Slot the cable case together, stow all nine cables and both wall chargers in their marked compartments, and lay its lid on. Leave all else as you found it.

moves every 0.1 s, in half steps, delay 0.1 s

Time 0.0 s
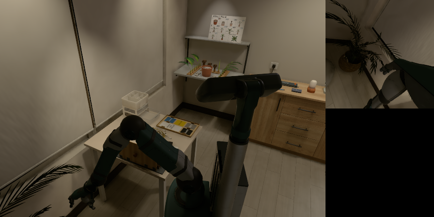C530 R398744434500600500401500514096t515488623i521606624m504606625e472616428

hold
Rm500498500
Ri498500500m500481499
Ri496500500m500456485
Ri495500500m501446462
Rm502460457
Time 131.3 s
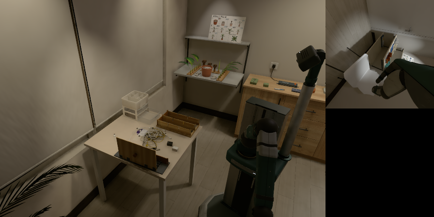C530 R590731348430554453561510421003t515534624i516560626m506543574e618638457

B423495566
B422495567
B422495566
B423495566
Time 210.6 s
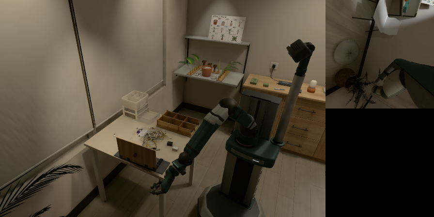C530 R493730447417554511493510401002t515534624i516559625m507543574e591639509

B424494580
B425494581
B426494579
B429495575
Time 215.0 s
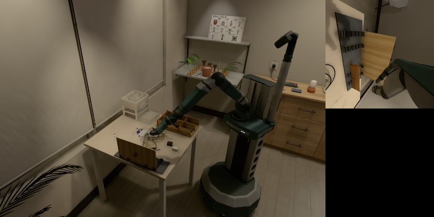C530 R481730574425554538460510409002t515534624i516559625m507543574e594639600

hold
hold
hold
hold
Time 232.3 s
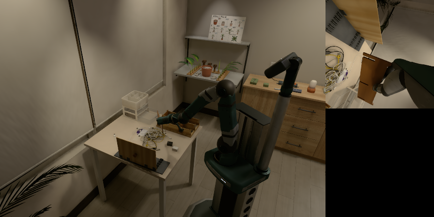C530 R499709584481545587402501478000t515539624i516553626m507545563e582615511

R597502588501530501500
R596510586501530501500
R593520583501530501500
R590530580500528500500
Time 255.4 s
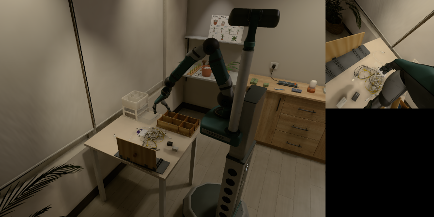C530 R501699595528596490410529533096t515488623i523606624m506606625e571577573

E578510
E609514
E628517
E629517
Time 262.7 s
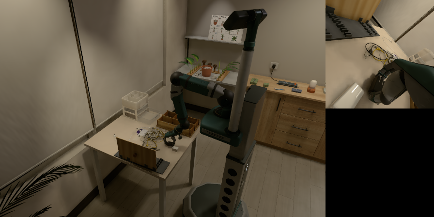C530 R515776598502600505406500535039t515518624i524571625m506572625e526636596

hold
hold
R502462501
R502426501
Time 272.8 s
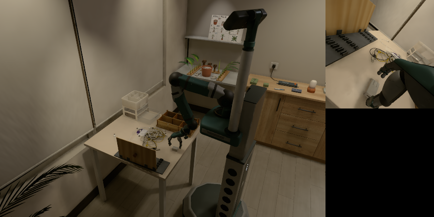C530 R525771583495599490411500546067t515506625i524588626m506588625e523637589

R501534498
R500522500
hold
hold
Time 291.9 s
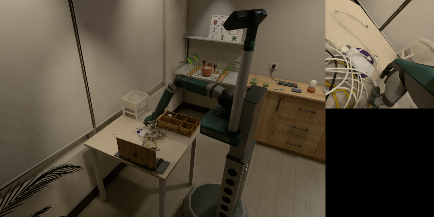C530 R472777655507599510411501545016t517525607i517569608m506543574e533649612

R502516501t500503500m500500501
Rt500504501
R500504500t500503499i501496499m500500499
Rt500506498i501492497m500500497
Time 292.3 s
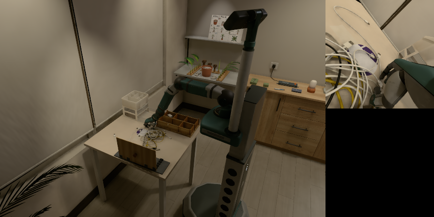C530 R472780655507599511411501546014t517526607i517566608m506543574e533652613

Rt501509497i502490496m500500497
Rt500500501i499504501m500500502
Rm500500502
Rt500495502i499507502m500500502
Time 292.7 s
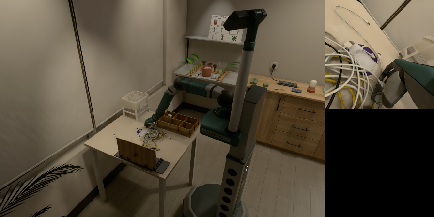C530 R472781655507599511411501546007t518531605i518562606m506543573e533652613

Rt500502501i500496501
Rt500504500i500496500
Ri500495500
Rt500504500i501495500
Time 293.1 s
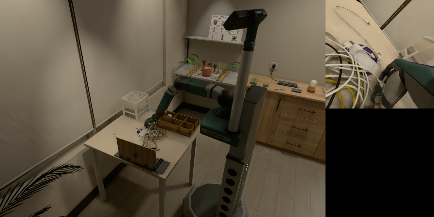C530 R472781655507599511411501546007t518531607i518562608m506543574e533653613

Ri501495500
Ri501495500
Rt500502500i500497500
Rt500501498i500497498
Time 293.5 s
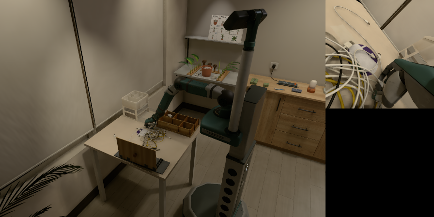C530 R472781655507599511411501546002t518534607i519557608m506543574e533652613

Rt501504497i501494497m500500498
Rt501507496i502492496m500500497
Rm500500497
Ri501493497m500500497
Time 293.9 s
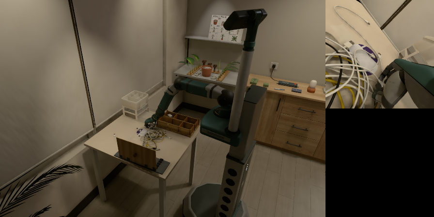C530 R472781655507599511411501546000t518534606i520555607m506543571e533653613

Rm500500497
Rt500507497m500500497
Rm500500497
hold
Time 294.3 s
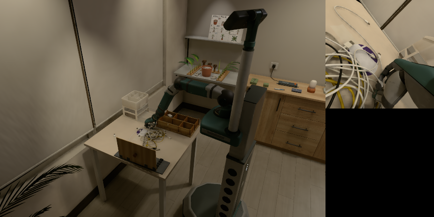C530 R472781655507599511411501546000t518534606i519555608m506543568e533653613

Rt501508497i501493496m500500497
hold
hold
Rm500501498
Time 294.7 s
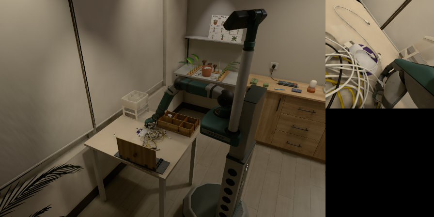C530 R472781655507599511411501546000t517535606i519555608m506543564e533653613

hold
R500496500
R500492500
R500484500
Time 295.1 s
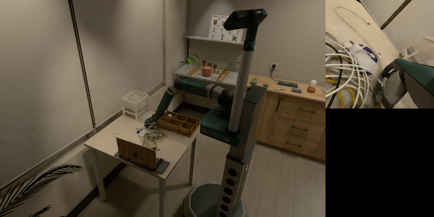C530 R472780655507599511411501546000t517535606i519555608m506544563e533652613

R500474500
R500458500
R500446500
R500454500
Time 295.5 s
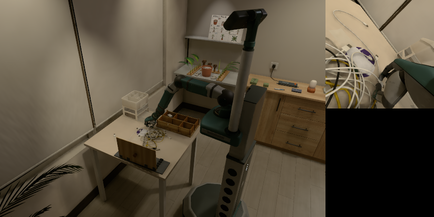C530 R472775655507599511411501546000t517535606i519555608m506544563e533647612

R500470500
R500486500
hold
hold
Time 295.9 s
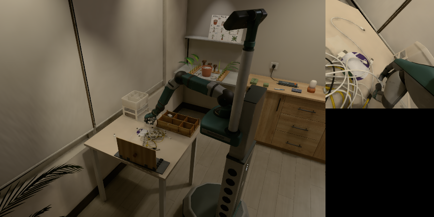C530 R472768655507599511411501546000t517535606i519555608m506544563e534641612

hold
R498452483502486489500
R498402464501472478500
R497374454503464471500
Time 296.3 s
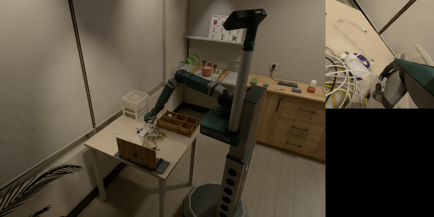C530 R472759652512598513407507537000t517535606i519555608m506544563e535632609

R499376451501462470500
R499376453503458471500
R501374454503454471500
R506372457505450471500
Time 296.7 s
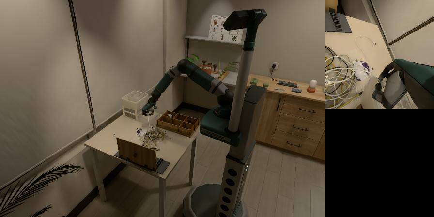C530 R473737644525595520404522514000t517535606i519555608m506544563e537617603

R511370460507446472500
R517370466509440473500
R523368469511434474500
R529366473512428475500
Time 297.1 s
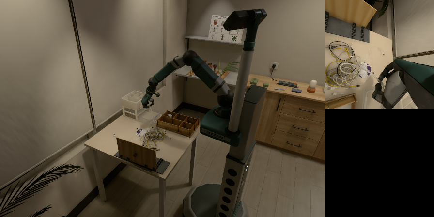C530 R476707637530587540413542473000t517535606i519555608m506544563e547597592

R535366479511424477500
R539368481511422477500
R540366484510422478500
R540366486510426483500
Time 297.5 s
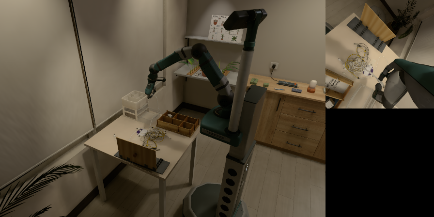C530 R483680633515579560446557439000t517535606i519555608m506544563e559585584

R539366488509432484500
R538366490508438486500
R536366491507442488500
R536366491506448490500
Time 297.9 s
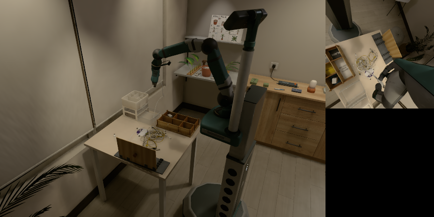C530 R489656631494574567478564427000t517535606i519555608m506544563e570578578

R536364491505454491500
R535364492506458494500
R532366493506458494500
R532364493506460494500
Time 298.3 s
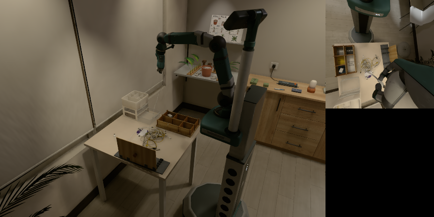C530 R495628629476572565506568427000t517535606i519555608m506544563e580574573

R530364492506460497500
R530364492506462497500
R532364493506462497500
R532364493506462494500
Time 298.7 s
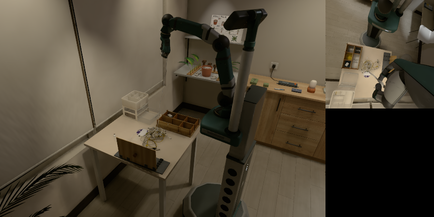C530 R501600626460570560527571435000t517535606i519555608m506544563e584573571

R529374494505464496500
R519420499504476498500
R508468502
hold
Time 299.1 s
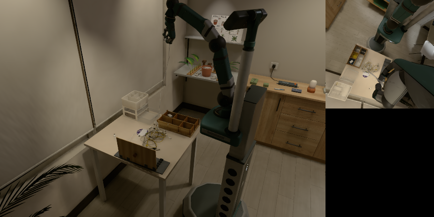C530 R505580625450569553541572445000t517535606i519555608m506544563e580574574

hold
hold
hold
R501500503
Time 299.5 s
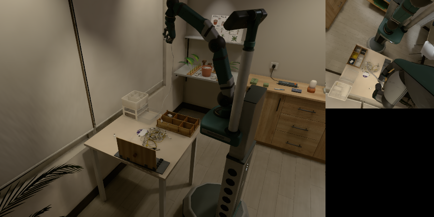C530 R505579625450569553541572445000t517535606i519555608m506544563e579574574

hold
hold
hold
hold
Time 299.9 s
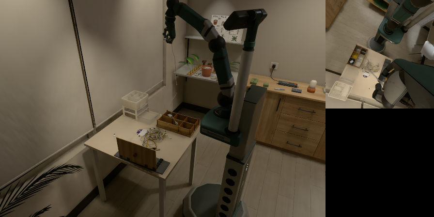C530 R505579625450569553541572445000t517535606i519555608m506544563e579574574

hold
hold
hold
hold
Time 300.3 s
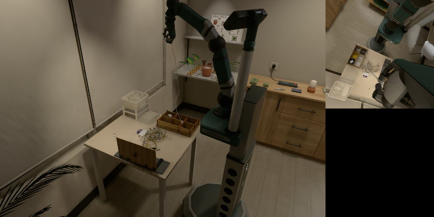C530 R505579625450569553541572445000t517535606i519555608m506544563e579574574

hold
hold
hold
hold
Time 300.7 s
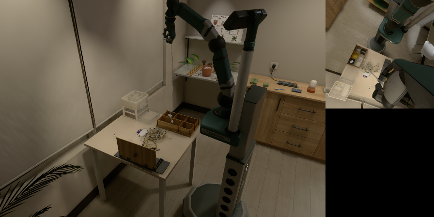C530 R505579625450569553541572445000t517535606i519555608m506544563e579574574

hold
hold
hold
hold
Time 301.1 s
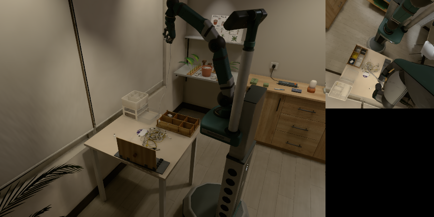C530 R505579625450569553541572445000t517535606i519555608m506544563e579574574

hold
hold
hold
hold
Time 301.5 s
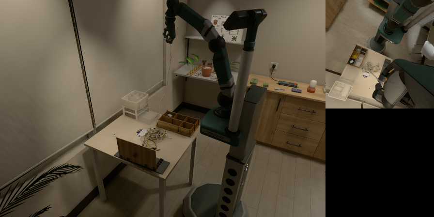C530 R505579625450569553541572445000t517535606i519555608m506544563e579574574

hold
hold
hold
hold
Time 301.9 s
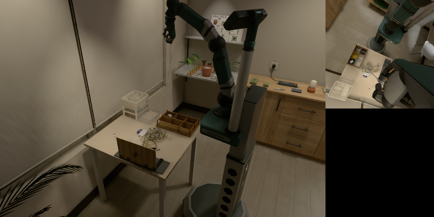C530 R505579625450569553541572445000t517535606i519555608m506544563e579574574

hold
hold
hold
hold
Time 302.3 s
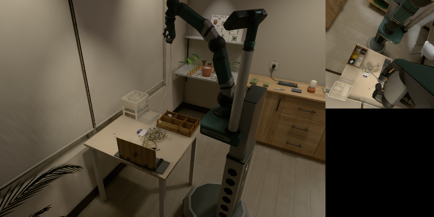C530 R505579625450569553541572445000t517535606i519555608m506544563e579574574

hold
hold
hold
hold
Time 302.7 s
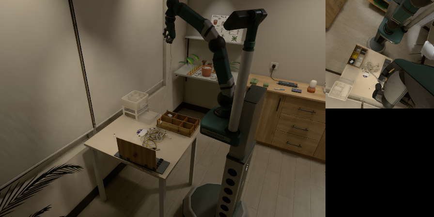C530 R505579625450569553541572445000t517535606i519555608m506544563e579574574

hold
hold
hold
hold
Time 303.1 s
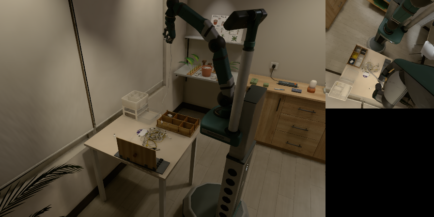C530 R505579625450569553541572445000t517535606i519555608m506544563e579574574

hold
hold
hold
hold
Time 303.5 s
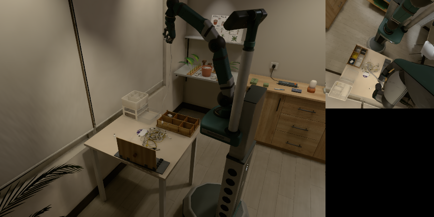C530 R505579625450569553541572445000t517535606i519555608m506544563e579574574

hold
hold
hold
hold
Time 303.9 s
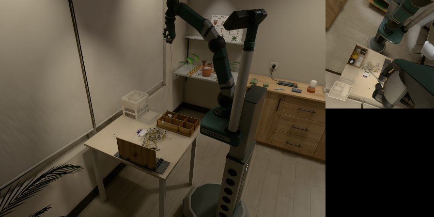C530 R505579625450569553541572445000t517535606i519555608m506544563e579574574

hold
hold
hold
hold
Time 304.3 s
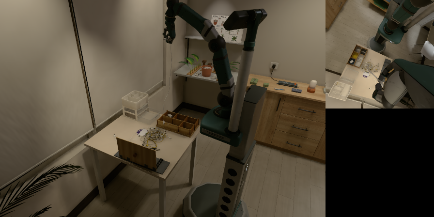C530 R505579625450569553541572445000t517535606i519555608m506544563e579574574

hold
hold
hold
hold
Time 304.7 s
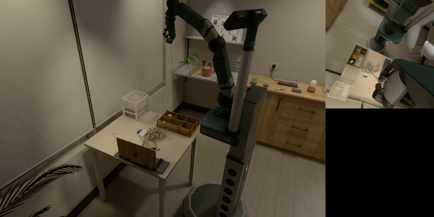C530 R505579625450569553541572445000t517535606i519555608m506544563e579574574

hold
hold
hold
hold
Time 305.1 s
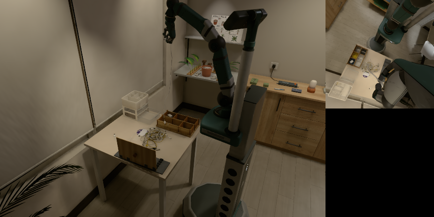C530 R505579625450569553541572445000t517535606i519555608m506544563e579574574

hold
hold
hold
hold
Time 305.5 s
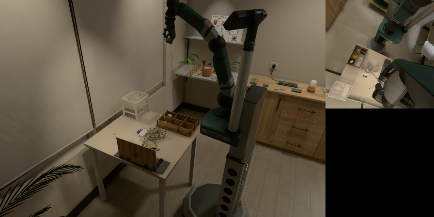C530 R505579625450569553541572445000t517535606i519555608m506544563e579574574

hold
hold
hold
hold
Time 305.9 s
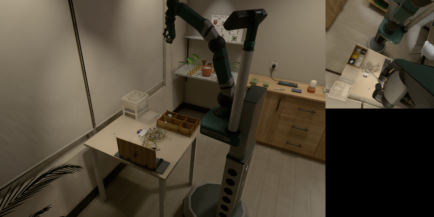C530 R505579625450569553541572445000t517535606i519555608m506544563e579574574

hold
hold
hold
hold
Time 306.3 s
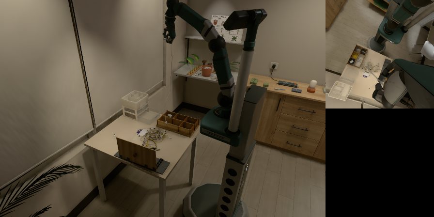C530 R505579625450569553541572445000t517535606i519555608m506544563e579574574

hold
hold
hold
hold
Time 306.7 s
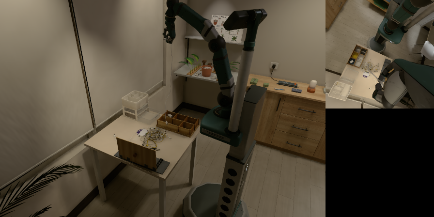C530 R505579625450569553541572445000t517535606i519555608m506544563e579574574

hold
hold
hold
hold
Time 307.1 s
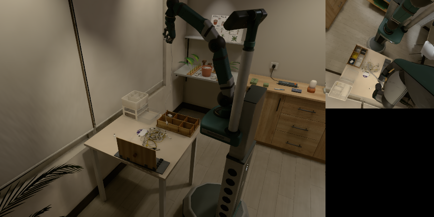C530 R505579625450569553541572445000t517535606i519555608m506544563e579574574

hold
hold
hold
hold
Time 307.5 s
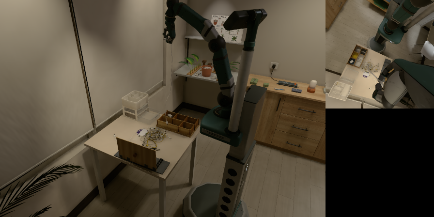C530 R505579625450569553541572445000t517535606i519555608m506544563e579574574

hold
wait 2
R510498510500504500500
R518496520502506501500
R523496525502508501500
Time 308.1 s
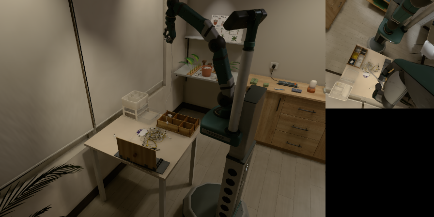C530 R507579627451569554540573444000t517535606i519555608m506544563e580574575

R524496523502508501500
R522498522500508500500
R521498524500508500500
R522498526502508501500
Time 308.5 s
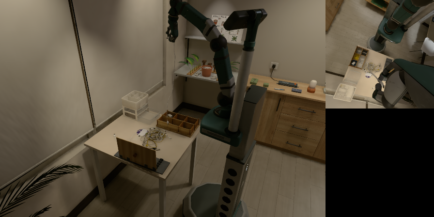C530 R511578631453568556537573442000t517535606i519555608m506544563e582574575

R524496526502510501500
R524496523502510501500
R524496523502508501500
R523496525502508501500
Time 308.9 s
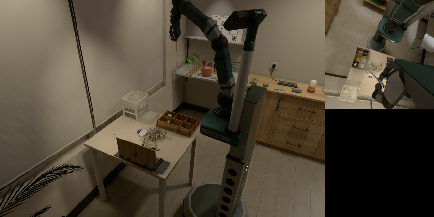C530 R516578636457567560532574441000t517535606i519555608m506544563e584573576

R523496525500508500500
R523496525500508500500
R523496525502508501500
R521496524502508501500
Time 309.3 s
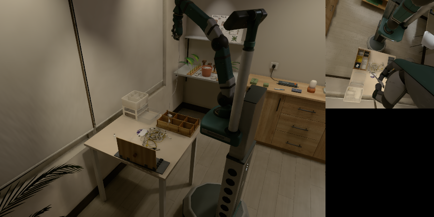C530 R520577642460567563528574439000t517535606i519555608m506544563e584573577

R519502518500508500500
R513526514496504495500
R505552507490502490500
R501566503487500486500
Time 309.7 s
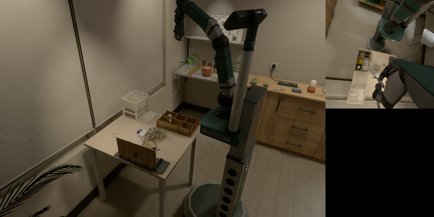C530 R523580644463568563528573437000t517535606i519555608m506544563e585573577

R499570502487502486500
R493572508488508488500
R486576515491518492500
R472580528493532496500
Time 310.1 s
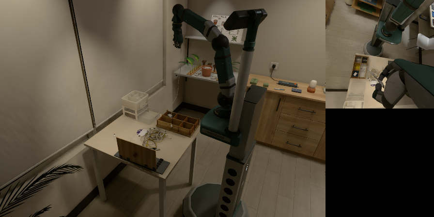C530 R522597646473577558529564429000t517535606i519555608m506544563e584574578

R463582539497546498500
R455582546499554502500
R452580546499556502500
R443574546499560502500
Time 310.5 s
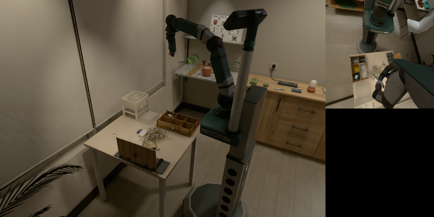C530 R514614655495578562502562422000t517535606i519555608m506544563e576578586

R436568546499564502500
R432568549499566502500
R433570551501570503500
R439570553501574503500
